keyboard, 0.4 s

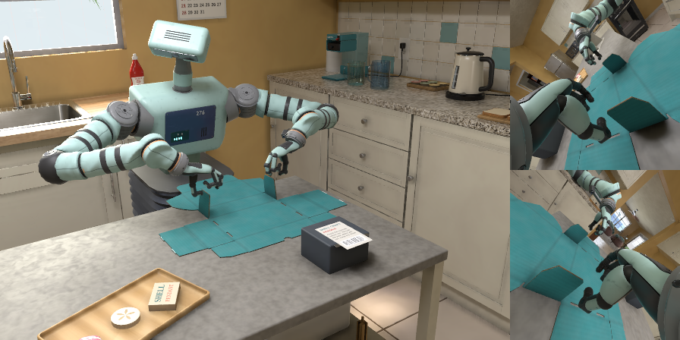R -141 521 1250, 26 96 8, 93 -27 26, 22, tips 14 15 90, 14 63 91, 5 37 63. L 46 521 1364, -18 96 -19, 65 27 71, 22, tips 14 -15 90, 14 -63 91, 5 -36 63. Base. Camera 605, -1 34 94, 100 3 0

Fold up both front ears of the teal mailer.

R> d11 f10 s99 k1 e3 j4 L> d83 f10 s54 i3 q3 l2
